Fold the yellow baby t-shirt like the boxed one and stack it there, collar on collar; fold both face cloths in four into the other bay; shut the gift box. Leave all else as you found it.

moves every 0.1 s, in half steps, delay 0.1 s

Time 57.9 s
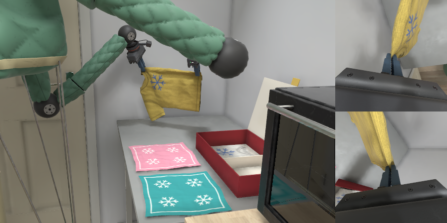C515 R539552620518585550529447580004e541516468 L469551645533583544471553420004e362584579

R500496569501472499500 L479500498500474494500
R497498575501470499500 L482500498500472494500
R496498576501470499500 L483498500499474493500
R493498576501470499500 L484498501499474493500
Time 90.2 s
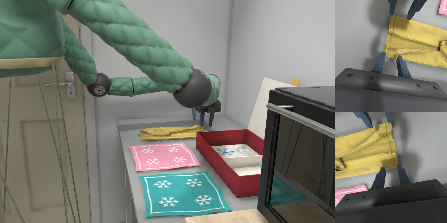C515 R549612596496599517598500521032e515539465 L543611622507595468402500479032e416564607

R463496553501492498500 L455498552500490500500e481502516 B500500478
R464498551500492500500 L456496548500490500500e480500518 B501500478
R464496551500492500500 L457496547500492500500e482496520 B501499479
R468498546500492500500 L462498545500494500500e485498519 B500499481
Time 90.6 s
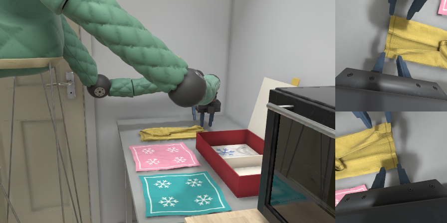C515 R549612596497599516598500520032e511539467 L543612623507594468402500479032e415566608

R472496542502492501500 L466496539500494500500 B500499483
R472494538502492501500 L466496537500492500500 B500500483
R475494532500494500500 L468496533500494500500 B501500485
R477496529500496500500 L474496527500496500500 B501500487
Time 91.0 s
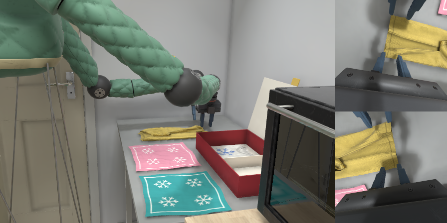C515 R548612596496598517598500521032e509539467 L543612622507594468402500479032e415567609

R481498527500496500500 L478498525502496501500 B500499489
R485498519501496498500 L482498520502496501500 B500499491
R487494514 L485494513 B500500493
R492496508500498500500 L490494509500498500500 B500500495
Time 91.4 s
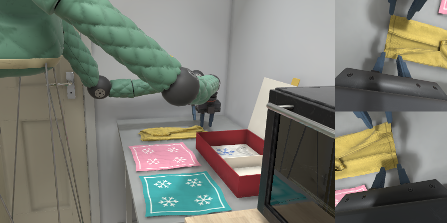C515 R549612596497598517598500521032e507539468 L543612622506595468402500480032e415567610

R496496505 L494496504 B500500497
hold
hold
hold
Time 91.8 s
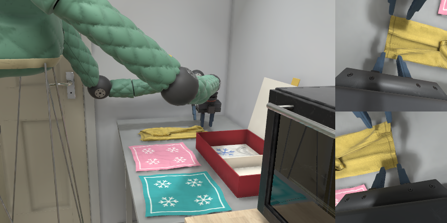C515 R549612596496599517598500521032e507539468 L543612622506595468402500480032e416567610

R497496497
hold
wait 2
R499504497 L499502497
R499512497 L499510497
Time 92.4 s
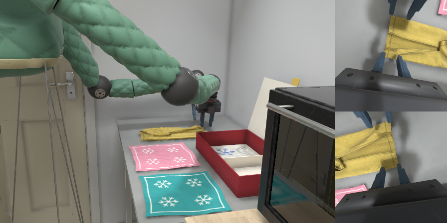C515 R549613595496599517598500521032e507539468 L543612622506595468402500480032e415567610

R496520498 L499520497
R498524499 L500524496
R498526499 L498526495
R499528497 L498528495
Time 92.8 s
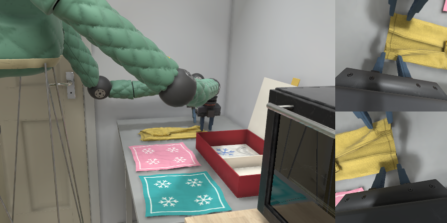C515 R549618596496599517598500521032e505540470 L543618622506595468402500480032e416567609

R499528497 L500528496501498498500
R499524497 L500524496
R497520497 L497518497
R496514498 L497512497
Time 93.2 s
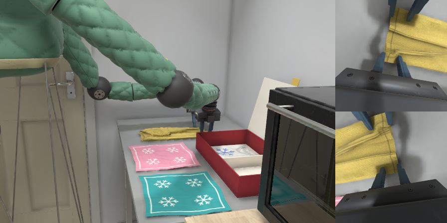C515 R549624596496599517598500521032e503542471 L543624622507595468402500479032e415568608

R498504499
L499500497
hold
hold
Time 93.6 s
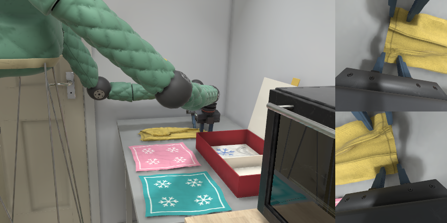C515 R548624596496599517598500521032e503542472 L543624622507595468402500479032e415568608

R499500497502498501497 L499500497500500500497
hold
R499500497500500500497
L499500497500500500497
R499500497500500500497
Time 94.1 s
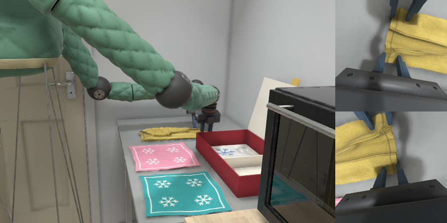C515 R549625596496598517598500521027e503542472 L543624622507595468402501479026e415568608

L497498497500500500497
R499500497500500500497
L499500497500500500497
R496500498500500500497
